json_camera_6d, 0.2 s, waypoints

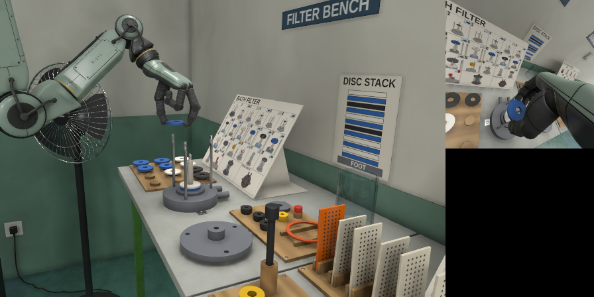R -131 -82 944, -2 97 24, 98 7 -19, 49, tips 20 22 149, 31 90 150, 8 90 150, -13 51 68. Base. Camera 353, 1 -97 -23
{"arm": {"position": [-0.131, -0.082, 0.944], "rotation": [0.201, -0.227, 0.953, 0.979, 0.068, -0.191], "gripper": 0.049, "thumb": [0.020, 0.022, 0.149], "index": [0.031, 0.090, 0.150], "middle": [0.008, 0.090, 0.150], "ring": [-0.013, 0.051, 0.068]}, "base": [0.000, 0.000, 0.000]}

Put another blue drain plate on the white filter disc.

{"arm": {"position": [-0.098, -0.080, 0.905], "rotation": [0.158, -0.228, 0.961, 0.987, 0.050, -0.151], "gripper": 0.034, "thumb": [0.020, 0.034, 0.147], "index": [0.030, 0.083, 0.149], "middle": [0.008, 0.084, 0.149], "ring": [-0.013, 0.052, 0.068]}, "base": [0.000, 0.000, 0.000]}
